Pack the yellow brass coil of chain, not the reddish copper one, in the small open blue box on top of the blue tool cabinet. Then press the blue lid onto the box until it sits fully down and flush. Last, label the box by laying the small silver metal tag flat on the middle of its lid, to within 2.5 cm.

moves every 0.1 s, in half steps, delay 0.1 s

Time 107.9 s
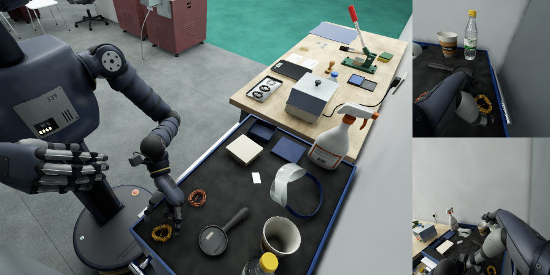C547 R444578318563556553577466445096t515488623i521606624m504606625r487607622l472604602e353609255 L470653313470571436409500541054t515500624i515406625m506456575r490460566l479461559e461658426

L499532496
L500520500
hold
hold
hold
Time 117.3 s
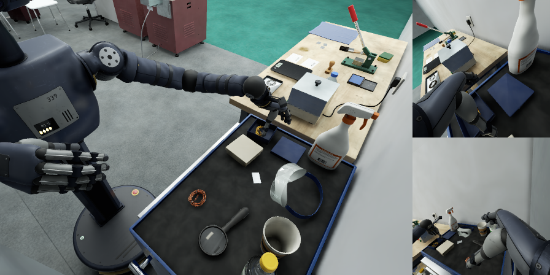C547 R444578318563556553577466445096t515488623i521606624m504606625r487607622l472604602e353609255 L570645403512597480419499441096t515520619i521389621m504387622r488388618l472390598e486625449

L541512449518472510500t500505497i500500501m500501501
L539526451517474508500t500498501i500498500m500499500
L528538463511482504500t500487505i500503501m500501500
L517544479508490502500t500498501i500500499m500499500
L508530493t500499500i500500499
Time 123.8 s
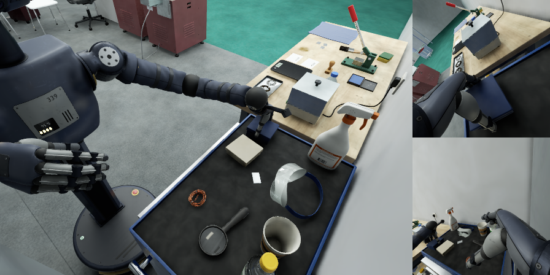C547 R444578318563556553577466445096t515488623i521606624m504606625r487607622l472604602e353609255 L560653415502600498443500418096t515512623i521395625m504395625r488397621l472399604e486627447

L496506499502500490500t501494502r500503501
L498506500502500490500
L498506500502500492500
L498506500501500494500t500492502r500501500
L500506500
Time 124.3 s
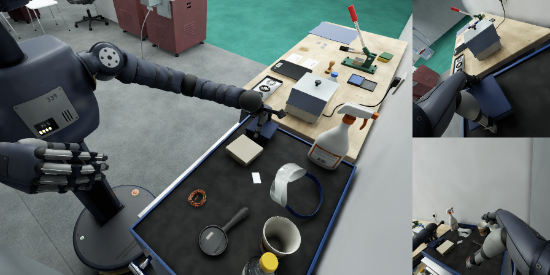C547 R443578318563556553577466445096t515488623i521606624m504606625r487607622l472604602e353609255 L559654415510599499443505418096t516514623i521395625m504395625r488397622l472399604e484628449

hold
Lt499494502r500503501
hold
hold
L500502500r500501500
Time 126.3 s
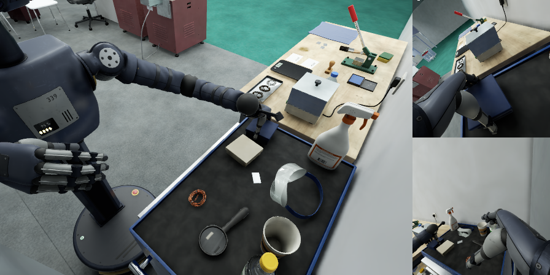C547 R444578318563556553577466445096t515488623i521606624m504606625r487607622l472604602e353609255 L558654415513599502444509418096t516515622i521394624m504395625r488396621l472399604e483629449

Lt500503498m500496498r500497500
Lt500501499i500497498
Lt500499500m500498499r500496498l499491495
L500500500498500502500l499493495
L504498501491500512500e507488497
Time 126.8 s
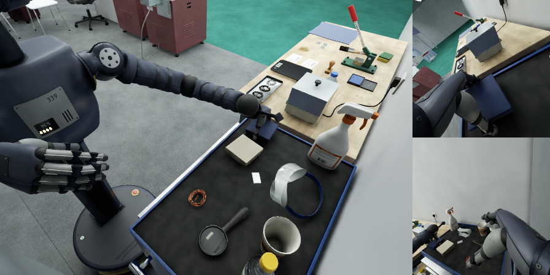C547 R444578318563556553577466445096t515488623i521606624m504606625r487607622l472604602e353609255 L559654415514599503444510418096t516518620i521392623m504390623r487391621l472398603e483629449

L505496503485500521500i500496497
L504496503488500516500i500495497l500498499
Li500496498l500498499
Li500497498
Ll500498498
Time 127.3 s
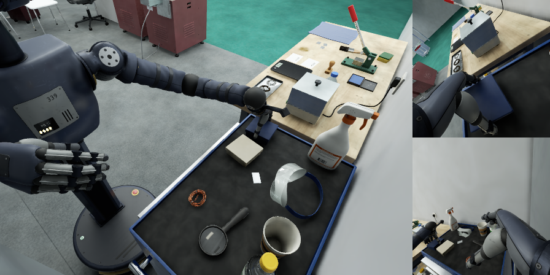C547 R444578318563556553577466445096t515488623i521606624m504606625r487607622l472604602e353609255 L559654415502600495443497418096t516517621i521392623m504389623r487389619l472394601e485627448

Lt500495502i500505502m500505502r500504502l500505503
L498500498505500497500t499488503i500506501m500512502r500512502l500506504
L495500495509500494500i500506501r500511502
Lt500489503i500506502m500499500r500505501
Lt500478504i500512504m501500500r500502501
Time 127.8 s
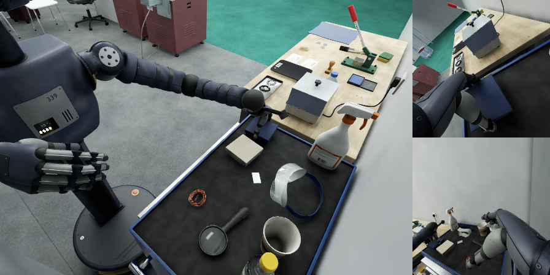C547 R444578318563556553577466445096t515488623i521606624m504606625r487607622l472604602e353609255 L558654414505600499443502418096t515512622i521397624m504398625r487398621l472399604e485627448

L500504500500500498500t501466503i500519504m500504500r500503501
L500508500t501468503r500505501
L500512500t501465503i499526502m500511501l500504502
L500514500t500470504i499522502m500510501l500505502
L500518500t500473504i500519502m500508501
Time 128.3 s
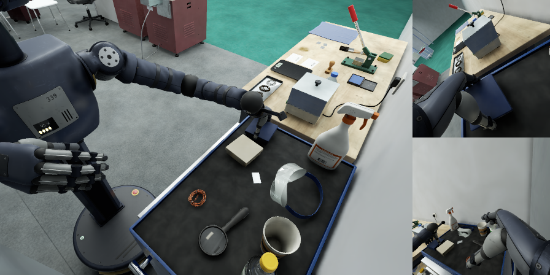C547 R443578318563556553577466445096t515488623i521606624m504606625r487607622l472604602e353609255 L558655414506600499443503418096t515511623i521398625m504398625r487398622l472401605e484628448

L500524500t501474504i500516502m500505501r500503501l500502501
L500526500t501475505i500515502
L500526500t500476505i499514503m500504501
L500522500t500477505i499514503r500502500
Lt500466505i499519503m500507501r501503500
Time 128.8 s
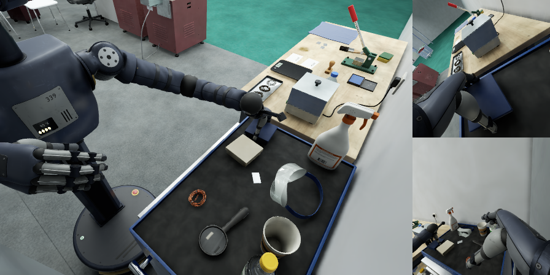C547 R443578318563556553576466445096t515488623i521606624m504606625r487607622l472604602e353609255 L558657414506600498443502418096t516514622i521397624m504397625r487397622l472404607e484629448

L500516500t501459505i499524503m500509501r501504501
L500510500r500505501
L502508500t500460504i499525503m500510501r500506501
Lr500505501
hold
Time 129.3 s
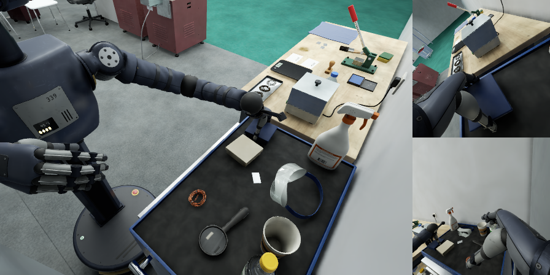C547 R443578318563556553577466445096t515488623i521606624m504606625r487607622l472604602e353609255 L558656414506600498443502418096t516512623i520397624m504397625r487397622l472404607e484629448

hold
L500508500t500469505i500520503m500508501r501504501
Lt500475505i500517503m500506501r501503501
L500504500t499480504i500515502m500505500
L500502500t499482504i500513502m500504500r500502500
L500498500t499484504i500512502m500503500r500501500
L500494500t499486504i500511503
L500492500t499487503i500510502m500502500
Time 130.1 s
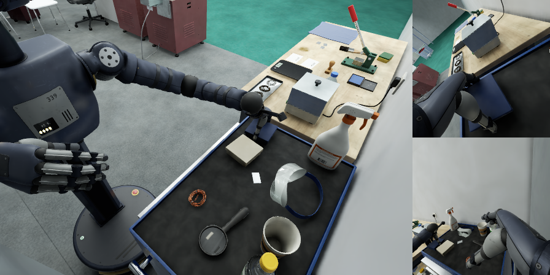C547 R444578318563556553577466445096t515488623i521606624m504606625r487607622l472604602e353609255 L558656414506600499443502418096t515514623i521398624m504397625r487397622l472404607e484629448

L500490500t500487503
Lt501487504i499509502
Lt501488504
Lt501489504m500501501
hold
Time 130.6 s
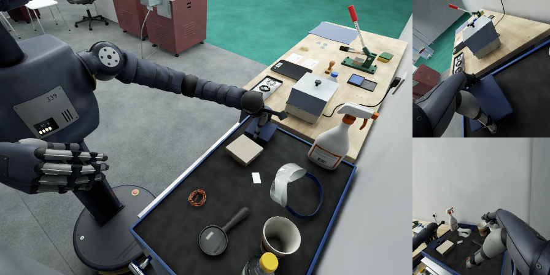C547 R444578318563556553577466445096t515488623i521606624m504606625r487607622l472604602e353609255 L558654414506600499443503418096t515513622i521398625m504397625r487397622l472404607e484628448

hold
L500504500
L500508500
L498510500
L498510500
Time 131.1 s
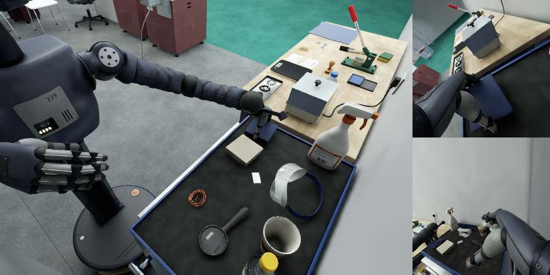C547 R444578318563556553577466445096t515488623i521606624m504606625r487607622l472604602e353609255 L558655414506600499443503418096t515514623i520398625m504397626r487397622l472404607e484628448

L500510500
hold
hold
Lt500492503i500506502m500501500
Lt500497501i500502501
Lt500501500i500499500m500499500r500499500l500499500
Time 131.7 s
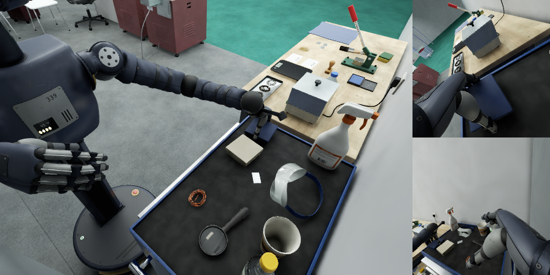C547 R443578318563556553577466445096t515488623i521606624m504606625r487607622l472604602e353609255 L558655414506600498443502418096t515514622i520398625m504397626r488397622l472404607e484628448

Lt500503499i500499500m500498500r500497500l500498499
Lt500504498i500498499m500496499l500497499
Lt500504497i500497499m500495498r500495499l500495498
Lt500503497i500492496m500494497r500493497l500491495
Lt500501499i500494497
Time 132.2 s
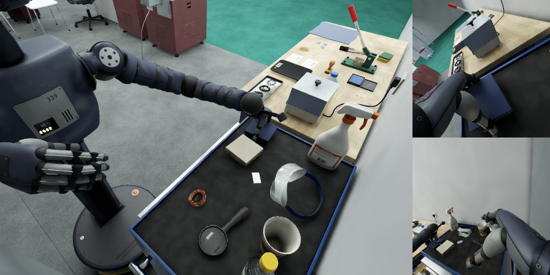C547 R444578318563556553577466445096t515488623i521606624m504606625r487607622l472604602e353609255 L558656414506600499443503418096t515520620i521394624m504393625r487394622l472402606e484629448

Lt500498501i500497498l500494496
hold
Ll500496498
hold
L500496500t500499500l499496498
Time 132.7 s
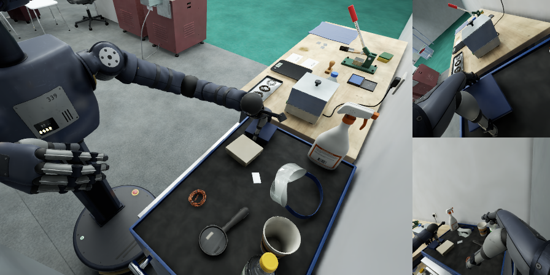C547 R444578318563556553577466445096t515488623i521606624m504606625r487607622l472604602e353609255 L558656414506600499443503418096t515518620i521389621m504389623r487388619l473396603e484629448

L500482500l499497498
L500468500
L500462500l499497498
L500462500
L498476500
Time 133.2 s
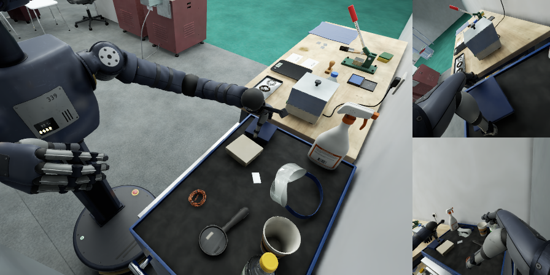C547 R444578318563556553577466445096t515488623i521606624m504606625r487607622l472604602e353609255 L558651414506600499443503418096t515517621i521389621m504389623r487388619l472392600e485627447

hold
hold
Ll500501500
hold
Li500501501m500506501r500502501l500499499
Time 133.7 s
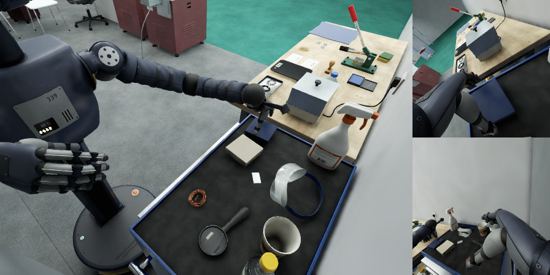C547 R444578318563556553577466445096t515488623i521606624m504606625r487607622l472604602e353609255 L558648414506600499443503418096t515517620i521389621m504389623r487388619l472392600e486626447

Lt500498501i498503502m500532497r500523503l500506503
Lt500496502i496505502m501557478r501555490l503537506
Lt500495503i495505502m502557456r502567459l506563486
Lm502533460r502545449l506558459
Lt500498501m501511477r501517459l503528455
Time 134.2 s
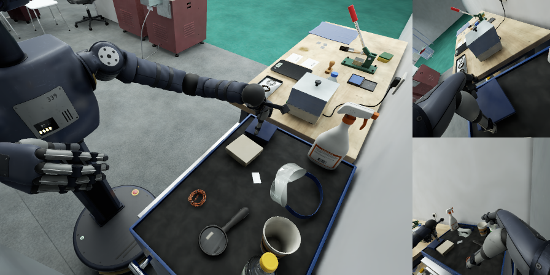C547 R444578318563556553577466445096t515488623i521606624m504606625r487607622l472604602e353609255 L558648414506600499443503418076t515514622i516393623m505452592r489454595l477446599e486626447

Lm501502493l501505472
Lm500501495r501500495l500500493
Lr501500498l501500498
L500500498t500497501i500508502m500500497l501500498
L497500483500508502500t500489501i500516500r500500499
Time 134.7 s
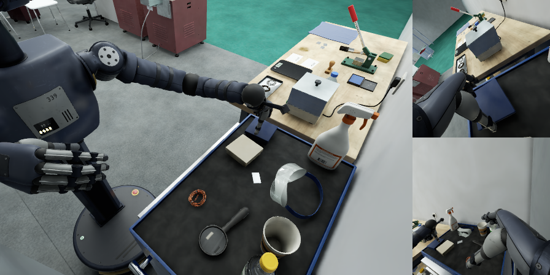C547 R444578318563556553577466445096t515488623i521606624m504606625r487607622l472604602e353609255 L558648414506600499443503418072t515512623i515395624m506456575r490460567l479461562e486626447

L491498463502520502500t500489501i500516497
L487498444502528500500t500488500i500512492l500500499
L485500434502534500500t500491496i501513483e504500489
L484500429502536502500t500489490i501511486
L484498429500536502500t500488483i501509491
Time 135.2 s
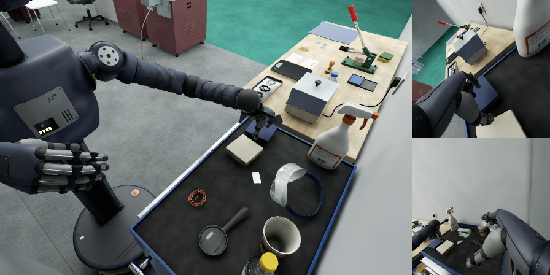C547 R444578318563556553577466445096t515488623i521606624m504606625r487607622l472604602e353609255 L555648401504600500426503433042t516495623i516421612m506456574r490460566l479461560e486626445

L484500429500536502500t500490486i500503498
L484500429502536502500t500493495
L486500430502536502500t500495502i501508498m500500498r500500499l500500499
L484498429500536502500t500497498i500501500m500501500r499500500l500500501
L484500429500536502500t500500497m500500501l500500501
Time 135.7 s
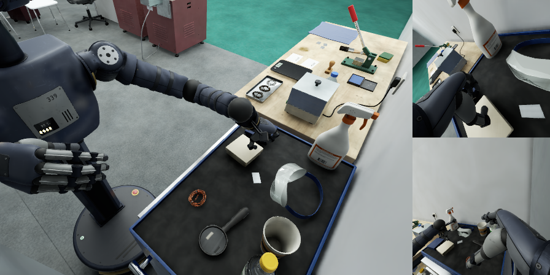C547 R444578318563556553577466445096t515488623i521606624m504606625r487607622l472604602e353609255 L551648382502600500408502462024t516482610i517429607m506456574r490460566l479461559e488628438

L486504430500536502500m500500501r500500501
L486516432502534502500t501499499i500499500l500500499
L485528436500532502500t501493498i501506498m500500498r500499498l500500498
L488540452500526500500t500498500i500500501m500500499r500499500l500500499e496510491
L494546472500516500500t500497500i500503500r500500499
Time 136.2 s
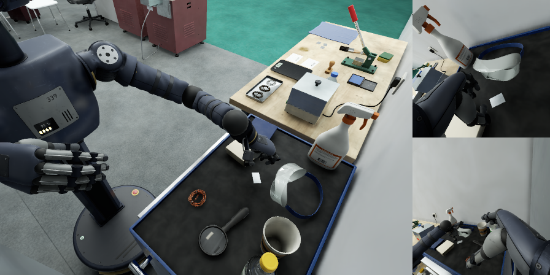C547 R444578318563556553577466445096t515488623i521606624m504606625r487607622l472604602e353609255 L547652363500600500400500493020t517478606i517430606m506456574r490460565l478461559e488629431

L498532489t500502501i500497501m500500501r500500501l501500501
L498512498i500498500
hold
hold
L500520500
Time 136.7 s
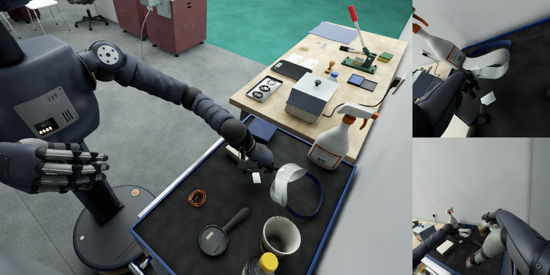C547 R444578318563556553577466445096t515488623i521606624m504606625r487607622l472604602e353609255 L546658361500600500400500498022t517479607i517427607m506456574r490459566l479461560e487631430

L500540500
L498542500
L498530500
L500514498
hold
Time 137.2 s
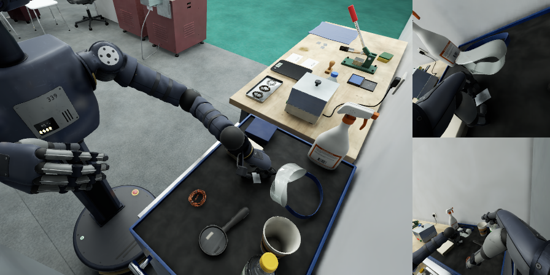C547 R444578318563556553577466445096t515488623i521606624m504606625r487607622l472604602e353609255 L546665361500600500400500498022t517479606i517427607m506456574r490459566l479461560e485634431

L500508500
hold
Lt501496500i500503501
Lt500495500i500504501
hold
Lt500497500i500504501
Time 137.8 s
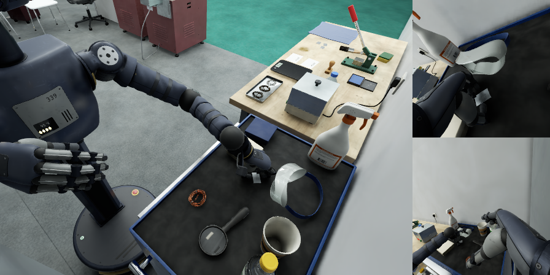C547 R443578318563556553577466445096t515488623i521606624m504606625r487607622l472604602e353609255 L546665361500600500400500498019t517477606i517429607m506456574r490459566l479461560e485634431

Li501504501
Li501504501
Lt501498501i501504501
Lt501497501i500504501
Lt501496500i500504500
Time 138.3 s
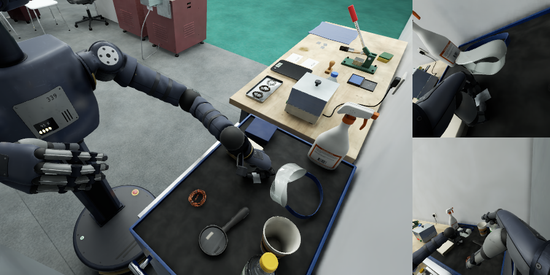C547 R443578318563556553577466445096t515488623i521606624m504606625r487607622l472604602e353609255 L546665361501600500400501497013t517474606i518435607m506456574r490459566l479461560e485634431

Lt501496500i500505500
Lt501499499i500502499
Lt501496498i501504498m500500497r500500497l500500498
hold
Lm500500497r500500497l501500497
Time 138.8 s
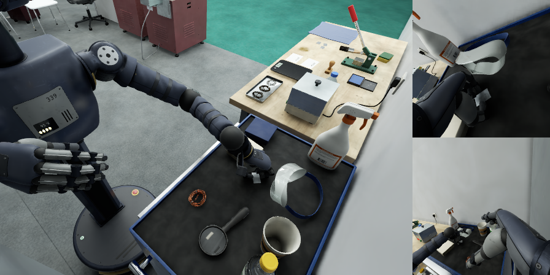C547 R443578318563556553576466445096t515488623i521606624m504606625r487607622l472604602e353609255 L546665361500600500400500498012t517472606i518436607m506456573r490459565l479461559e485634431

Lm500500497r500500497l501499497
Lm500500497r500500497
hold
L500506500m500500497r500500497l500500498
L500500500
L500492500m500500497r500499497l500500498
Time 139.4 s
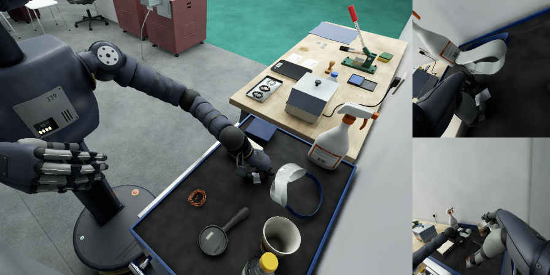C547 R443578318563556553577466445096t515488623i521606624m504606625r487607622l472604602e353609255 L546665361500600500400500498011t517472606i518435607m506456568r490460560l479460555e485634431

L500484500
L500478500i500506498m500500497r500499498l500499498
L500470500
L502460502
L503450515m500499499r499499499l500499499
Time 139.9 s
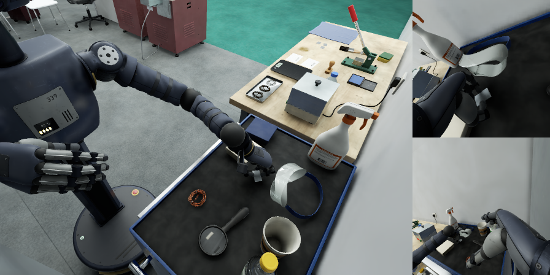C547 R444578318563556553577466445096t515488623i521606624m504606625r487607622l472604602e353609255 L546660361500600500400500498011t518472607i517435608m506456564r490459557l478459552e486633430

L508446532
L514462562
L518486588e495480574
L522500599e488478587
L522500601t498497498r500499499
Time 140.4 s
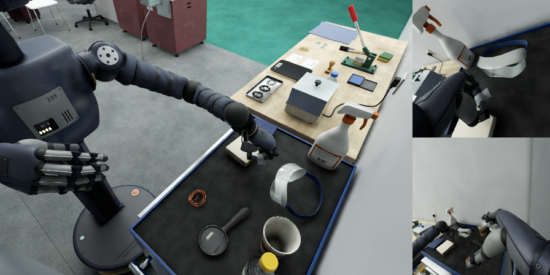C547 R444578317563556554577466445096t515488623i521606624m504606625r487607622l472604602e353609255 L549650373500600500400500497012t518472607i517435608m506455563r490458556l478458551e487628440

L520500598
L521500596
L521500596
L521500596
L519498586
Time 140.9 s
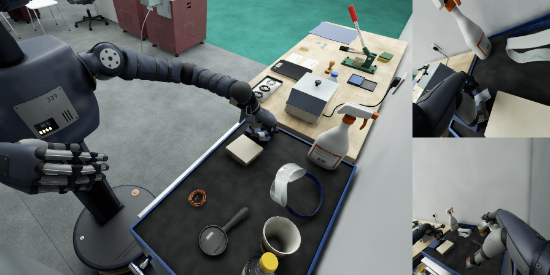C547 R444578318563556553577466445096t515488623i521606624m504606625r487607622l472604602e353609255 L555650400500600500400500498012t517472607i517435608m506455563r490457556l478458551e481620462

L515498566
L509500537
hold
hold
hold
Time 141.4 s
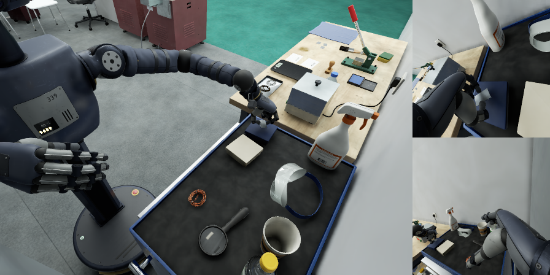C547 R444578318563556553577466445096t515488623i521606624m504606625r487607622l472604602e353609255 L559650415500600500400500498012t516472607i517435608m506455563r490457556l478458551e478613472

L498516500
L498528500
L500530500
L500522500
L500512500
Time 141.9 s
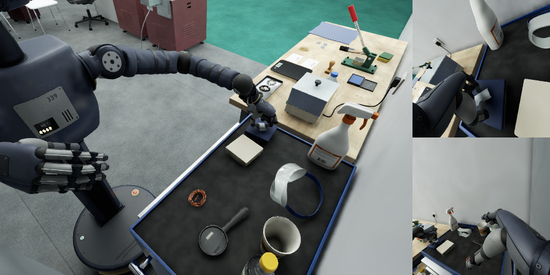C547 R444578318563556553577466445096t515488623i521606624m504606625r487607622l472604602e353609255 L558655415500600500400500498012t516472607i517435608m506455563r490457556l478458551e477615472

hold
hold
hold
Lt500498499i501505498
Lt500499500i500502500
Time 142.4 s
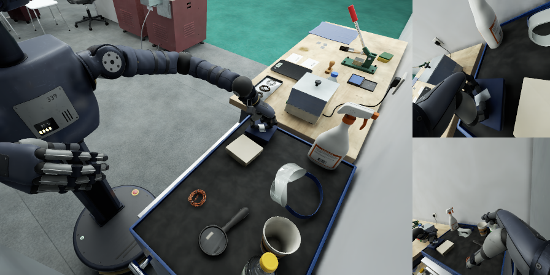C547 R444578318563556553577466445096t515488623i521606624m504606625r487607622l472604602e353609255 L558656415500600500400500498012t516472607i517435608m506455563r490457556l478458551e477616472

Lt500501500i500499500
Lt500502500i500497500
Lt499504500i499496500
Lt499505500i499495500
Lt500506500i499493500m500501505r500502504l500502504
Li499494500m500502507r500501503l500501503
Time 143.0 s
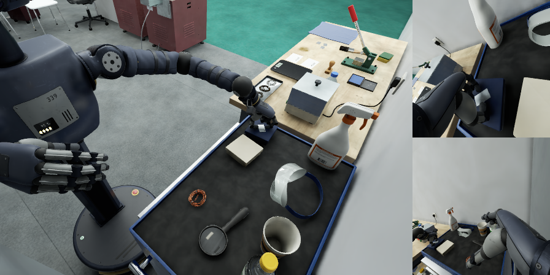C547 R444578318563556553577466445096t515488623i521606624m504606625r487607622l472604602e353609255 L558656415500600500400500498017t516476607i517432607m506455563r490457556l478458551e477616472

Lt500502500i499495500m500501509r500502507l501502506
Lt501500500m500500506r500501504l501500503
L500498500m500499505r500501507l501501505
L500484500t500497499i500503500m500500502r500500503
L500468500t500494499i501506499m500500498r500499500l501500500
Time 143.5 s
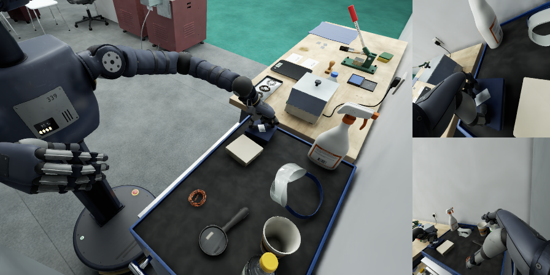C547 R444578318563556553577466445096t515488623i521606624m504606625r487607622l472604602e353609255 L558656415500600500400500498023t517479607i516426607m506457573r490460563l479460557e477616472

L500458500t500492498i501509498r500500497l501500497
L498460500t500501500i500499500m500500501r500500501l500500501
L500476500l500500502
Lt500505501r500500502l500500502
L500500500r500500501l500500501
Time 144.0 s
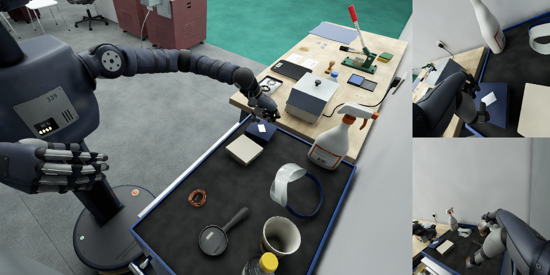C547 R444578318563556553577466445096t515488623i521606624m504606625r487607622l472604602e353609255 L558648415500600500400500498018t516476606i517429607m506457574r490460565l479461559e478613472

Li500500501
L496496501498500500500t499504500i499496500
L481484502492500500500t498511508i498487510
L466474505486500499500t499515515i498480518e478442546
L466474505486500499500t498523517i499475515e478424548
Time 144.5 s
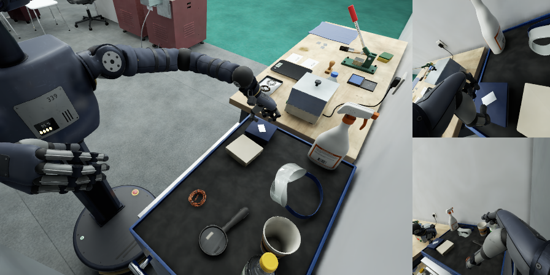C547 R444578318563556553577466445096t515488623i521606624m504606625r487607622l472604602e353609255 L557646415500600497400500498027t516482608i516423610m506457574r490460566l478461560e477611474

L475480503490500500500t501524509i501483506e485432532
L481484502492500500500i501491500e485452523
L484486499492502500500t501508499i501496499e487478516
L482488498491502502500t499503499e486520509
L481488502492500500500e485552503
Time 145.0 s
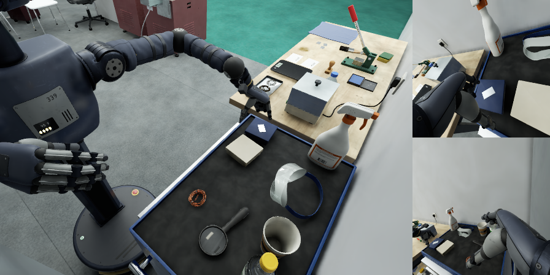C547 R444578318563556553577466445096t515488623i521606624m504606625r487607622l472604602e353609255 L550641415501599487400500498069t516511623i515397625m506457574r490460566l478461560e472596483

L483486505492500500500
L479482504490500500500
L458468504482500500500
L441456506476500499500
L441456510476500499500
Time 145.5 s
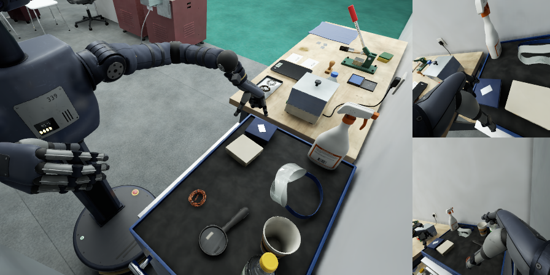C547 R444578318563556553577466445096t515488623i521606624m504606625r487607622l472604602e353609255 L543635415501597476400500498071t515512623i516395624m506457574r490460566l478461560e466612484

L454466507482500500500
L475482501489500502500
hold
hold
L502500500
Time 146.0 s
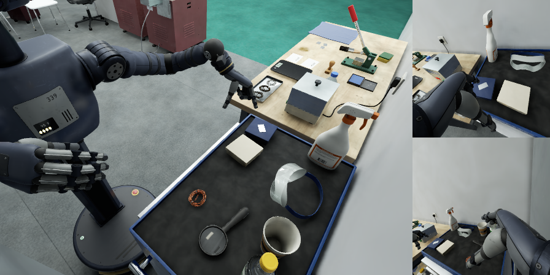C547 R444578318563556553577466445096t515488623i521606624m504606625r487607622l472604602e353609255 L533628416501593462400500498071t515512623i516395624m506457574r490460566l478461560e459624483

hold
hold
hold
hold
hold
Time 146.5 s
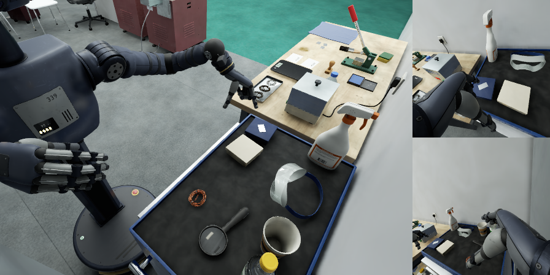C547 R444578318563556553577466445096t515488623i521606624m504606625r487607622l472604602e353609255 L534628416501593463400500498071t515512623i516395624m506457574r490460566l478461560e459624483

hold
hold
hold
hold
hold
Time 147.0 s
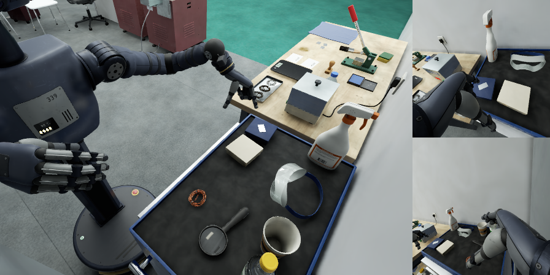C547 R444578318563556553577466445096t515488623i521606624m504606625r487607622l472604602e353609255 L534628416501593463400500498071t515512623i516395624m506457574r490460566l478461560e459624483

hold
hold
L498500500
done
